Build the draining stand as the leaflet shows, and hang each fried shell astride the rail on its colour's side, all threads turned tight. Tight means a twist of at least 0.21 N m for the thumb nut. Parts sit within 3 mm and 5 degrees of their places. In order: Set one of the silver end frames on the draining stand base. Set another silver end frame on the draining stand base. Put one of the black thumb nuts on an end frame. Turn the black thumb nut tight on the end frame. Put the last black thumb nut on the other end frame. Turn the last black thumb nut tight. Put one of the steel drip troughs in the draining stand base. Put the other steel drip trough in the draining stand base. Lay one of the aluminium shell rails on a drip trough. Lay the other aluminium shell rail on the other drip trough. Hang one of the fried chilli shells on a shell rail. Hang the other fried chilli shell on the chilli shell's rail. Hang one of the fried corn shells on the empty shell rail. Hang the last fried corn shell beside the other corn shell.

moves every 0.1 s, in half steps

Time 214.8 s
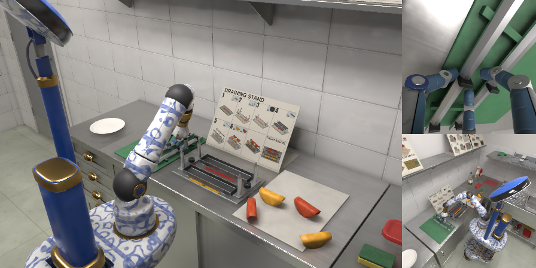C528 R462720628477595521430469564036t500474647i523513647m478512647e475621543

Rt500500499i496498500m505497500
Rt500498500i496498500m505497500
Rt500498500i496498500m505497500
Ri496497500m505497500
Ri496497500m505497500
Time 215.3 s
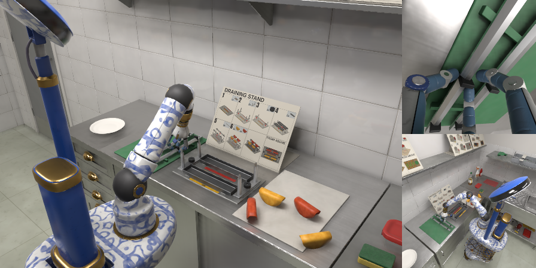C528 R462720628477595521430469564026t500474647i517510647m486508647e475621543

Ri496497500m505497500
Ri495498500m506497499
Ri495498500m506496499
Ri495497500m506496499
Ri495497500m501499499
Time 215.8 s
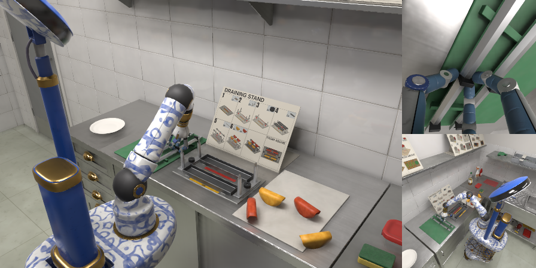C528 R462720628477595521430469564018t500473647i511507648m491506648e475621543

Rt500505498i494496496m507495495
Rt500514494i485491489m517490488
Rt500520491i478487483m525486482
R500492500t500515494i482490488m520488487
R500478500e502494491
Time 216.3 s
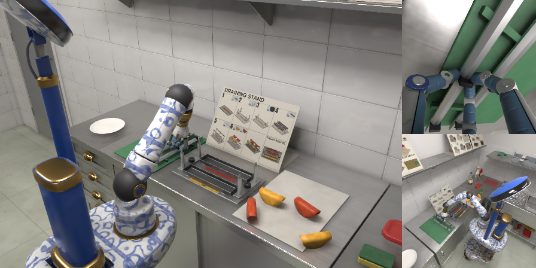C528 R462720628477595521430469564015t500475646i510506646m492506647e475621543

R501456498t500516494i481489487m520487486e500486484
R507436495
R517424488t500517493i480489486m521487485
R529422477500502500500t500519492i478487484m523485482
R545430467496516499500t500521490i475486481m525484479
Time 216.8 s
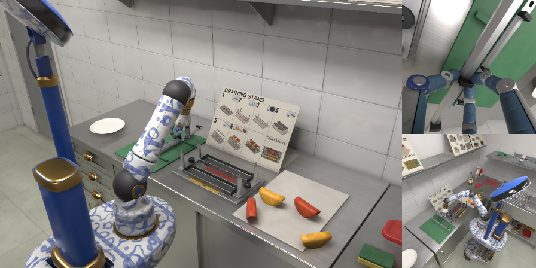C528 R465704625477595521430469564014t500476646i510506646m492506647e474615536

R555442460493538497500
R561456456490554497500
R563468453490562497500
R564476452493564497500
R564482452495564496500
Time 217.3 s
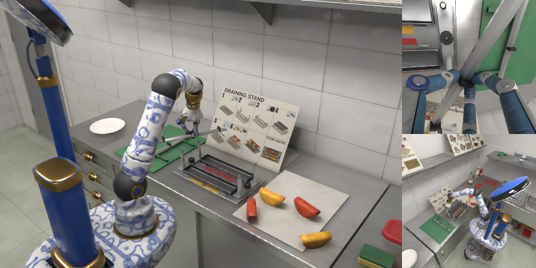C528 R483693612492597522472476593014t500476646i510506646m492506647e467605525

R564484452498564496500
R566488453498566496500
R566490453500564497500
R567492451503564497500
R570494448505564497500
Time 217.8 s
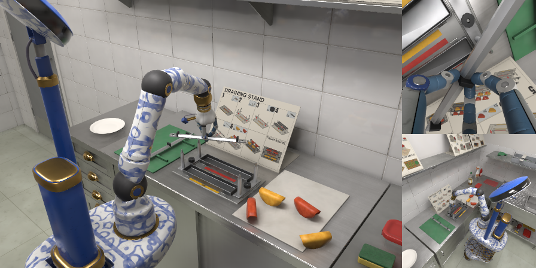C528 R499691601507597523523476594014t500476646i510506646m492506647e461600519

R571496447507564495500
R571502447508560496500
R566510453508548496500
R553516463507532498500
R533522475
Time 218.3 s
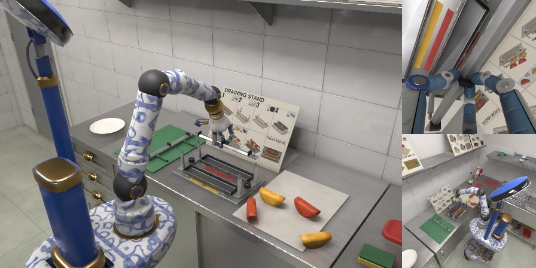C528 R518693587521595524564469571014t500476646i510506646m492506647e459598515

R514518488500504500500
R503510497i476486482m525483479
hold
hold
R500498500
R500500500498500499500
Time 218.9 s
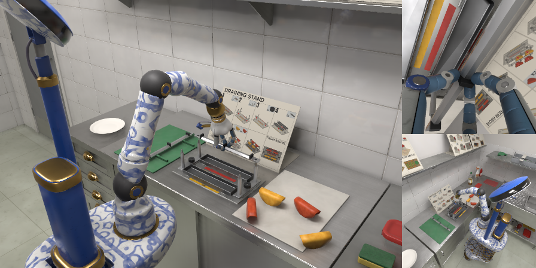C528 R519695586521595523564469570014t500476646i510506646m492506647e460599515

R500504497497500497500
R500506497495502496500
R500508497
R500508500
R500508500
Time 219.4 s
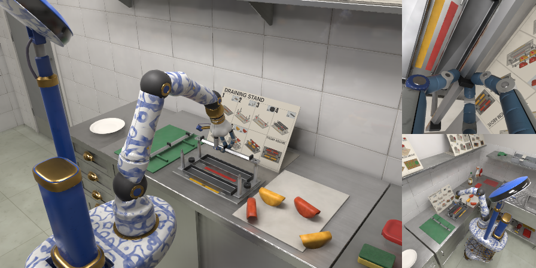C528 R519698586523595521564470570014t500476646i510506646m492506647e460599517

R500508500
R498508499
R498508499
R500508500
R500508500
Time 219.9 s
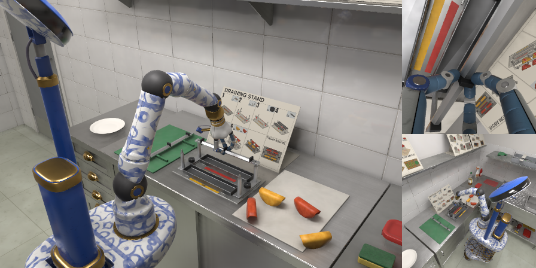C528 R519700586523595521564469570014t500476646i510506646m493506647e461600517

R500508500
R498508499
R498508499
R500506500
hold
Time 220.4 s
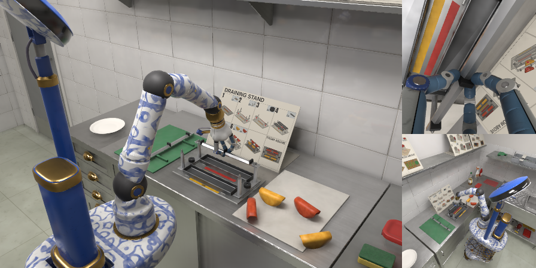C528 R519702586523595521564470571014t500476646i510506646m492506647e462600518

hold
R500502500t500510496i487493493m514490491
Rt500499500i499500500m501500500
Ri501500500m499500500
Rt500499500i501501500m499501500
Rt500498500i501501499m499501499
Rt500497500i502501500m498501500
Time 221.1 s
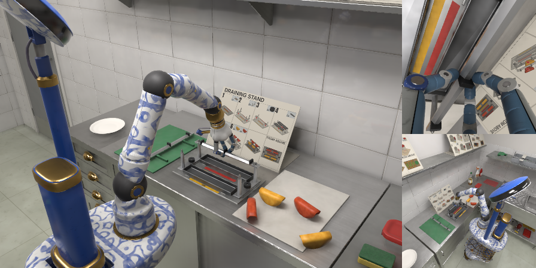C528 R519702586523595521564469570019t500474646i511508647m491507647e462600518

Rt500490500i512506499m488506499
Ri515508500m481509499
Rt500495500i511506500m485507499
Rt500501501m493503501
Rt500503501m499500501
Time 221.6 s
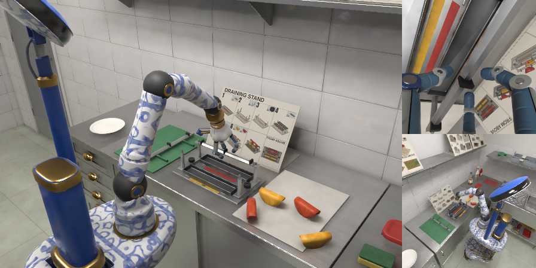C528 R519703586523595521564470570047t500465646i525515646m474515646e462600518

Rt500504500
Rt500504500
Rt500503500i500499500
Rt500502500
R500492500t500498500i502501500m498501500
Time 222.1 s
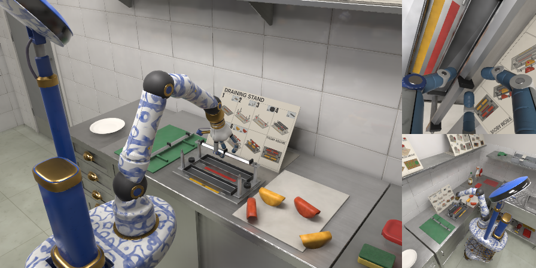C528 R519703586523595521564469570043t500470647i525514646m474515647e462600518

R500478500
R492460504
R481444511
R467440525499492502500
R449452538496478502500
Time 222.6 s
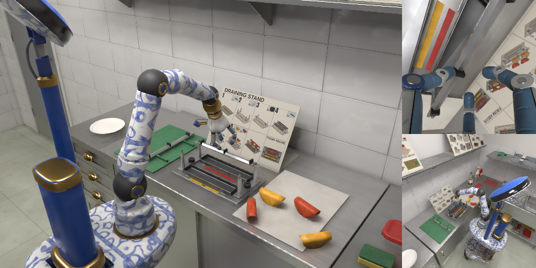C528 R516693588523595521564469571048t500468647i527516646m473516647e457598516

R437470550492462504500
R427490556491450505500
R424506560492442507500
R423516561493438505500
R421520560496436505500
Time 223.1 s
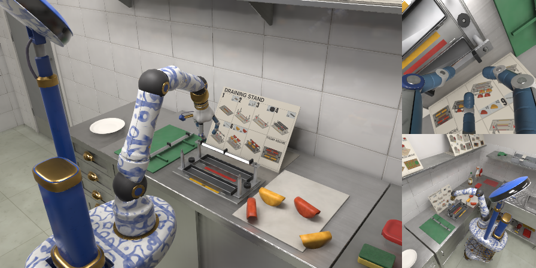C528 R496690603509597521525477594048t500468647i527516646m473516647e459600521

R421526560498436506500e531524532
R421526560501436506500e534528535
R424528560502436504500
R421528560505436504500
R421528560506440505500
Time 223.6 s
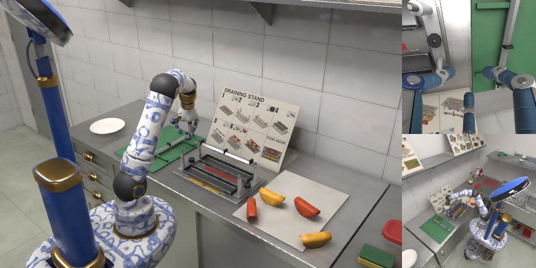C528 R475697620492598521469478592048t500468647i527516646m473516647e466607531

R425528558508444506500
R427530556509448505500
R429532553509454505500
R436532548507462503500
R452530538506474502500
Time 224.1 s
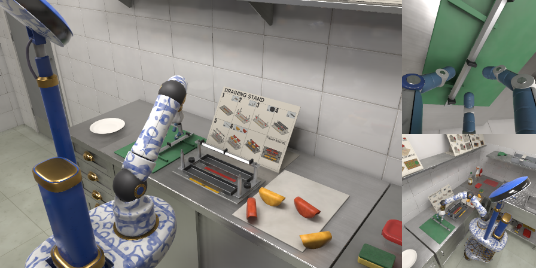C528 R455705634479596520433471568048t500468647i527516646m473516647e470618545

R468524523504488501500
R483516512
R493508505502500501500
hold
hold
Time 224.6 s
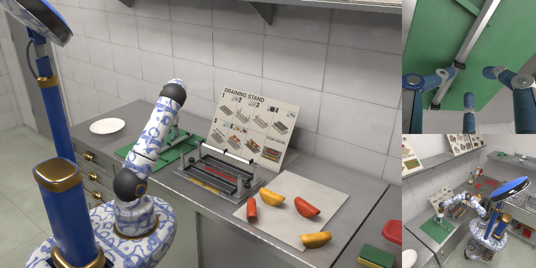C528 R451709638477595520429469564048t500468647i527516646m473516647e470622548

hold
R498512499
R498524499
R498538499
R500546500
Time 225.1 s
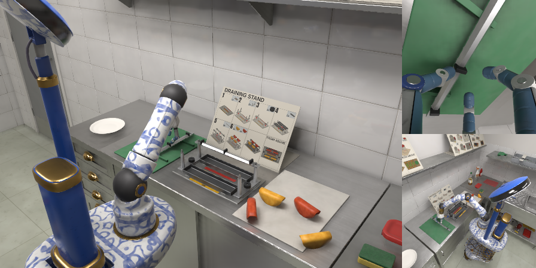C528 R450713638477595521429469564048t500468647i527516646m473516647e470623549

R501544498
R500530500
R500516500
hold
hold
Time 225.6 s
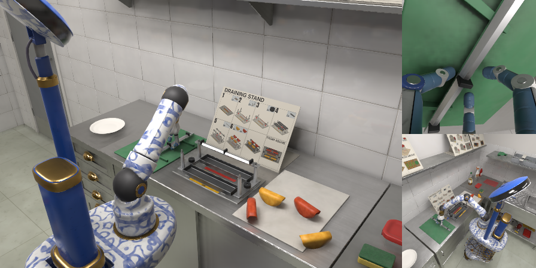C528 R450721638477595521429469564048t500468647i527516646m473516647e471626551

hold
Rt500505500i496498500m505497500
hold
Rt500505500i496498500m505497499
Rt500505500i496498500m505497499
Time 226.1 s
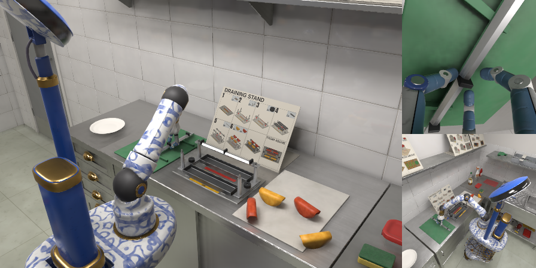C528 R451721638477595521429469564038t500473647i524514646m477513647e471626551

Rt500505500i496498500m505497500
Rt500499500i496498500
Rt500498500i496497500m504498500
Ri496497500m505497500
Ri496497500
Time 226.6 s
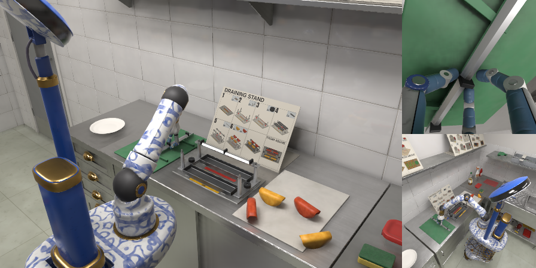C528 R450721638477595521429469564029t500473647i518511646m483510647e471626551

Ri496498500m504497500
Ri496498500m505497500
Ri496498500m505497500
Ri496498500m505497500
Ri496497500m506496499
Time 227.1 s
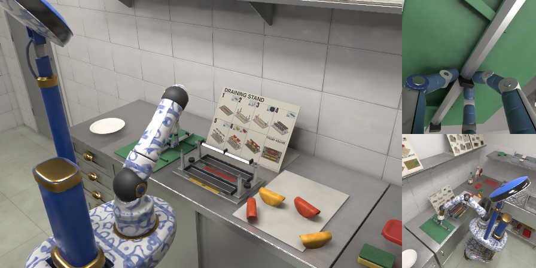C528 R450720638477595521429469564021t500473647i513508647m489507648e471626551

Ri496497500m506496499
Ri495497500m502498499
Rt500506498i494496496m508495495
Rt500514495i484491489m518489488
Rt500521491i476486482m526485480
Rt500516493i481489486m521488485
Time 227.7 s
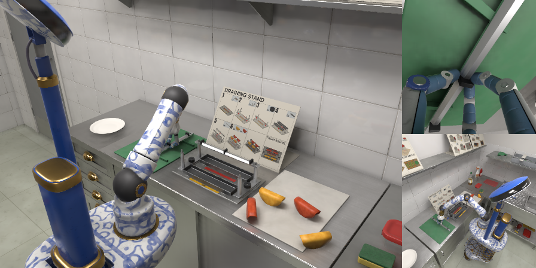C528 R451721638477595521429469564015t500476646i510506646m492506647e471626551

R498490499t500514494i482489487m520488486
R498476499
R503452497t500515494i481489487m521487485
R506430492
R515420478500502500500t500517492i479487484m523486482
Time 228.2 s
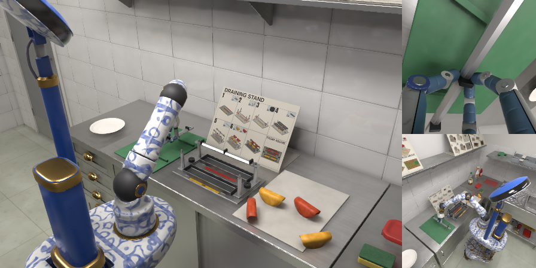C528 R451709636477595521429469564015t500476646i510506646m492506647e470622548

R524424463498506499500t500519491i476486482m525484480
R537432448496518499500t500520491i475485481m526484479
R545444431493536499500
R554456420491552498500
R558468415491562495500
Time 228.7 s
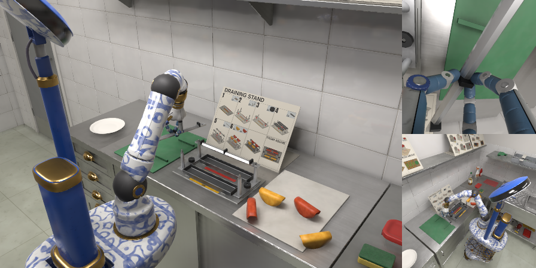C528 R463695620485596523451473583014t500476646i509506646m492506647e466607532

R560478412491566495500
R563484409493568497500
R562488406497570497500
R564488408498570496500
R563488409500568497500
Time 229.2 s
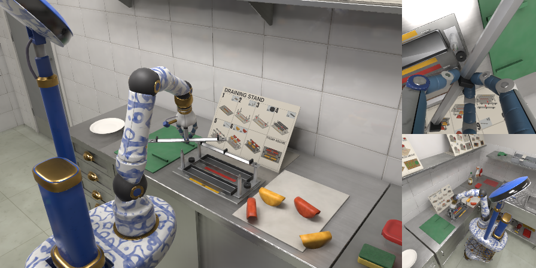C528 R477691599501597524503476597014t500476646i509506646m492506647e452596514

R564490408503568497500
R563494409505566497500
R561498411505560497500
R558504415507552498500
R554512420506544499500
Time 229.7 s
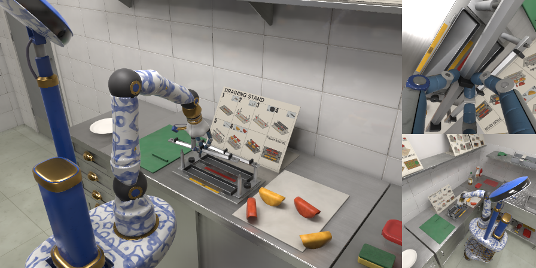C528 R495691573518595524556470577014t500476646i509506646m492506647e439592502

R542518439504530498500
R527524463501514498500
R511520483
R504510495
hold
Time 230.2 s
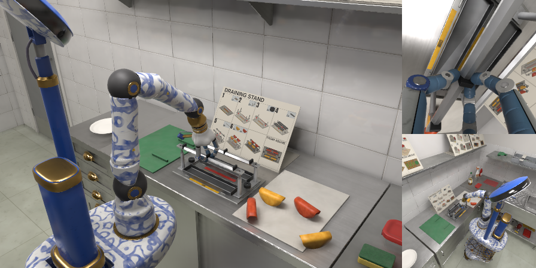C528 R500695566520595523563469571014t500476646i509506646m492506647e439592501

hold
hold
R500502500497502500500
R501508498496504499500
R501510498496504499500
R500510497
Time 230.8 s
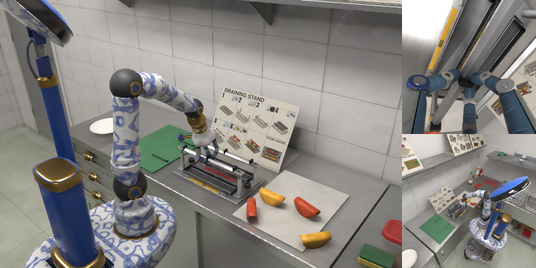C528 R500697566521595521565470570014t500476646i509506646m492506647e441593502

R498508499t500520491i476486482
R500508500
R500508500
R500508500
R500508500
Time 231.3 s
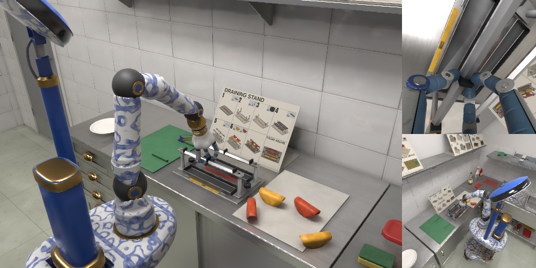C528 R500699566521596520565470570014t500476646i509506646m492506647e442593503

R500508500
R500510500
R500510500
R498508499
R498508499
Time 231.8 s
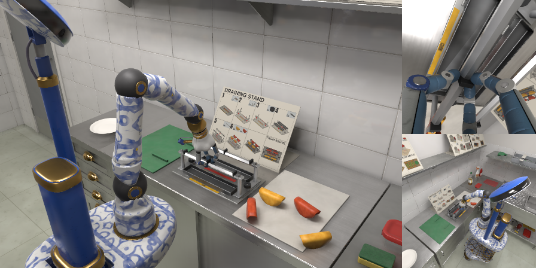C528 R500702566521596520565471570014t500476646i509506646m492506647e444593504

R500506500
R500504500
R500498500
hold
hold
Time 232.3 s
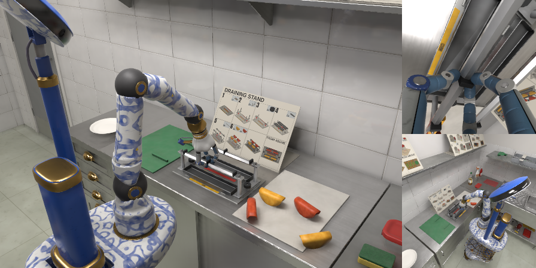C528 R500702566521596520565471570014t500476646i509506646m492506647e444593504

R500500500
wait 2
Rt500517492i479488485m522485483
Rt500507497i491495495m510493494
Rt500499500i501500500m499500500
Rt500499500i501501500m499501500
Rt500499500i501501500m499501500
Rt500498500i501501500m499501500
Rt500496500i504502500m496502500
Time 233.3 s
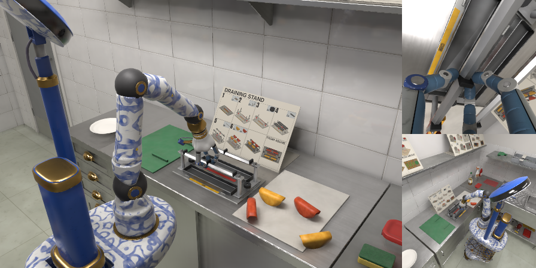C528 R500702566521596521565470570020t500473646i512508647m490508647e444593504

Rt500489500i515508499m486507499
Rt500492500i513507500m484508499
R500500500t500497500m489505499
Rt500502500m495502500
Rt500504500i501500500
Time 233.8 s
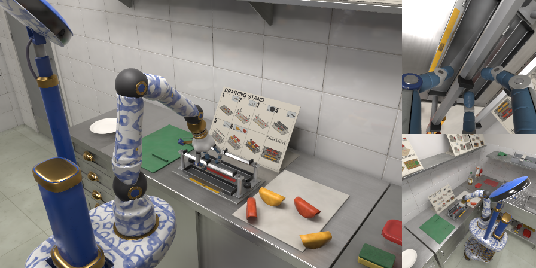C528 R500702566521596520565470570045t500466646i525515647m475515646e444593504

Rt500504500
Rt500504500
hold
R500498500t500498500i503502500m497501500
R501488498t500492500i508504500m492504500
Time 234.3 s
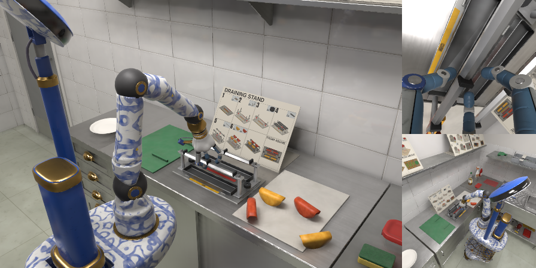C528 R500702566521596520565471570045t500469646i526515647m474515647e444593504

R503474497t500487500i512507500m488507500
R513460480500502500500
R527452460500508500500
R540460440500520500500
R549476426502532501500
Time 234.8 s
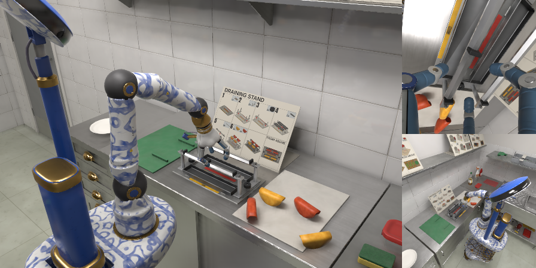C528 R507692556523595519571470563070t500457646i537521647m463522647e438592500

R556490417502542501500
R558498415502548501500
R560504412503552500500
R560508412503550497500
R561514411504550495500
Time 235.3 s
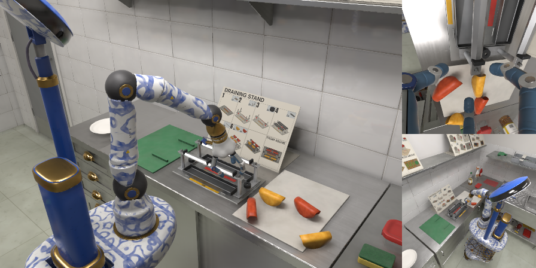C528 R522693533530595511591469526070t500457646i537522647m463522646e438592498

R560518412504550495500
R558522415505546497500
R554526420504540495500
R548536431504532495500
R541546443503520497500
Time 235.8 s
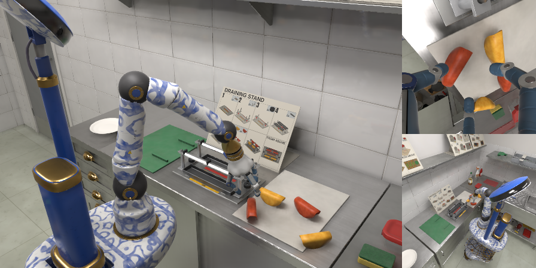C528 R536700512535594503594466491070t500457646i537522647m463522646e448593498

R527546460500510497500
R513538480
R504522495
hold
hold
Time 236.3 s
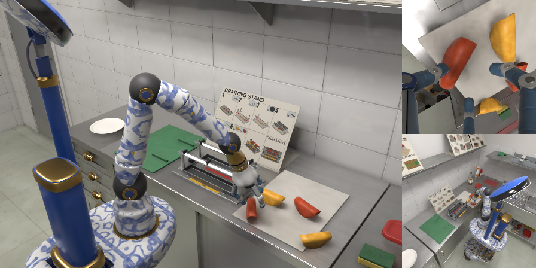C528 R539707508535593502593465489070t500457646i537522647m463522646e455595498

R499500502
hold
R499510502
R496524502
R496540502
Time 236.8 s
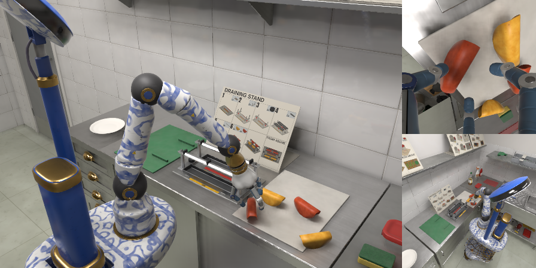C528 R538710509536593502593465489070t500457646i537522647m463522646e457595498

R499550502
R499546502
R498536499
R498520499
R500508500
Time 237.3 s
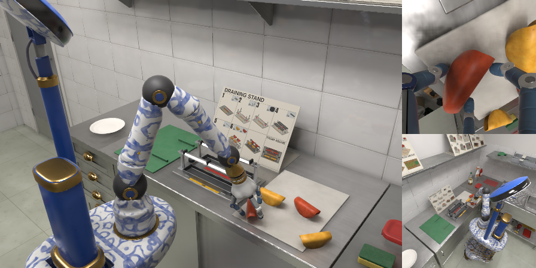C528 R538719509536593502593465489070t500457646i537522647m463522646e464598500

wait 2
Rt500501500i499499500m501499500
Rt500507500i494496500m506496500
Rt500511500i490494500m510494500
Rt500511500i489494500m510494500
Rt500511500i489494500m510494500
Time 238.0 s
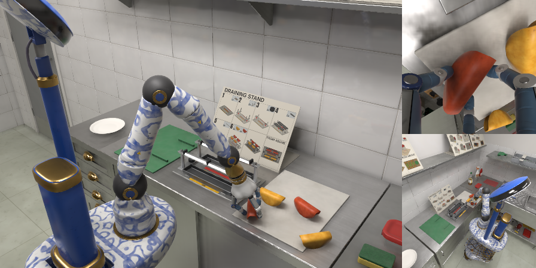C528 R538720509536593502593465489054t500465646i531518647m469518647e464598500

Rt500501500i498499500m502499500
R500498500i500499499m500499499
R500488500
R500474500t500504499i498498499m502498499
R500452500
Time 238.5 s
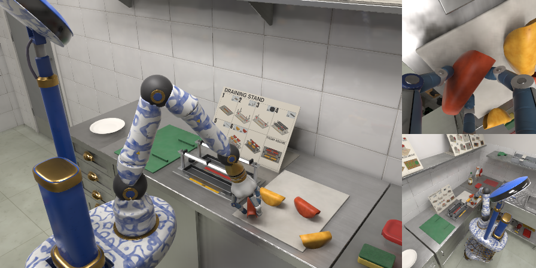C528 R538717509536593502593465489049t500466647i527516646m473517646e462597500

R499434502
R495424509500498500500
R492422519
R487426538499496502500
R481436556499492502500
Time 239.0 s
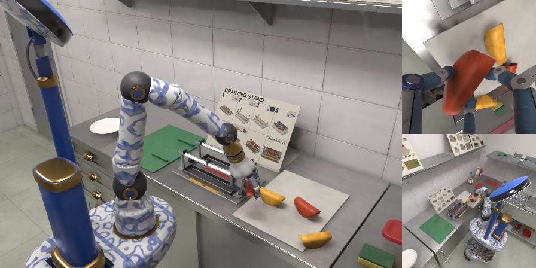C528 R536698513536593502593465491048t500467647i526517646m473517646e448593498

R477448571499484504500
R471458581497476507500
R471470590494470508500
R468478595495468506500
R467486599497466507500
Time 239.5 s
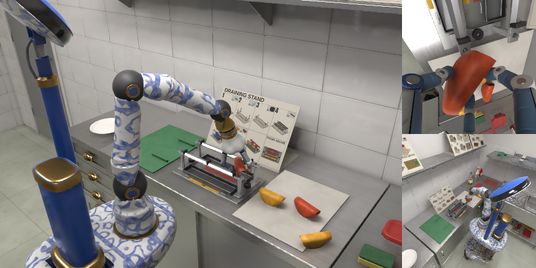C528 R529688535530595506594469512048t500467647i526517646m473517646e443593499

R464490599497466507500
R466492601497464507500
R464492602498464506500
R466492601499464507500
R467492599499464507500
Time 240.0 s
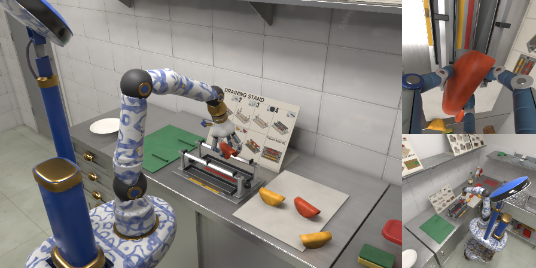C528 R519686561522597511587476543048t500467647i526517646m473517646e449594505

R467494599501464506500
R465498598502466504500e536512526
R465504595502468504500
R469510590500472503500
R472522580502478501500
